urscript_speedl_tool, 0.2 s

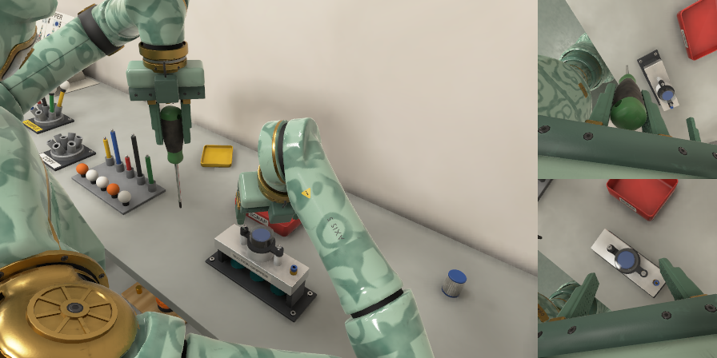R 20 420 500, -9 88 47, 98 0 19, 85. L -145 315 571, 0 100 0, 98 0 19, 33. Base. Camera 614, 3 57 82, 100 -5 0

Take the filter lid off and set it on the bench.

speedl(in_tool([0.004, -0.008, 0.006, 0.01, -0.03, -0.01]), a=5) # right
rq_move(59) # right
speedl(in_tool([0.003, -0.008, -0.001, 0.00, 0.00, 0.00]), a=5) # left
rq_move(254) # left
set_base([0.000, 0.000, 0.00])
